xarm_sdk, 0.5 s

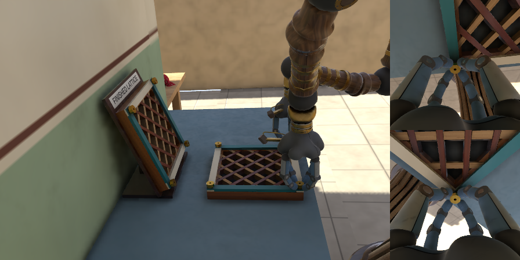R 504 -124 61, 0 0 -100, -3 -100 0, 25, tips 0 -22 178, 21 1 179, 0 23 179, -23 0 178. L 507 152 60, 0 0 -100, 61 -79 0, 24, tips 0 21 180, 20 0 178, -3 -22 180, -24 0 180. Base. Camera 636 1146 713, 16 -89 -42, -99 -13 -9
right.set_servo_cartesian([503.7, -124.0, 60.6, 179.9, 0.2, -1.8])
right.set_gripper_position(108)
right.move_thumb(0.0, -21.8, 178.3)
right.move_index(20.9, 0.9, 178.8)
right.move_middle(-0.3, 22.7, 178.7)
right.move_ring(-22.6, 0.2, 178.3)
left.set_servo_cartesian([507.4, 151.9, 60.1, 179.8, 0.1, 37.5])
left.set_gripper_position(103)
left.move_thumb(0.0, 21.0, 179.5)
left.move_index(19.7, 0.2, 177.6)
left.move_middle(-3.0, -22.3, 179.6)
left.move_ring(-24.4, 0.3, 179.7)
base.move(0.0, 0.0, 0.0)

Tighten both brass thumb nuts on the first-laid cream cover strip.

right.set_servo_cartesian([503.2, -125.2, 59.8, 179.9, 0.0, 35.5])
right.set_gripper_position(154)
right.move_thumb(0.0, -27.3, 179.3)
right.move_index(28.5, -0.1, 178.7)
right.move_middle(-0.3, 28.2, 178.4)
right.move_ring(-28.2, 0.2, 179.5)
left.set_servo_cartesian([506.9, 152.3, 60.3, 180.0, 0.2, 74.7])
left.set_gripper_position(161)
left.move_thumb(0.0, 28.3, 179.1)
left.move_index(28.3, -0.1, 178.3)
left.move_middle(-0.4, -28.0, 178.9)
left.move_ring(-27.9, 0.3, 179.0)
base.move(0.2, -0.2, 0.0)
